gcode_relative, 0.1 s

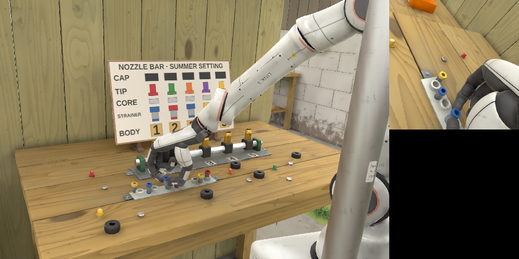R 450 331 27, 4 6 -100, 62 78 7, 1, tips 25 49 154, 26 83 156, 9 61 97, -14 57 87, -30 57 78. Base. Camera -432 534 467, 91 -29 -29, -29 -96 5

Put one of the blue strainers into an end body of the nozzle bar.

G91 G1 X8.9 Y0.1 Z15.7 A0.0 B0.0 C0.0 S0.0
M100 (middle) 0.0 -0.1 -1.2
M100 (ring) -0.4 0.0 -1.2
M100 (little) 0.0 0.2 -0.9
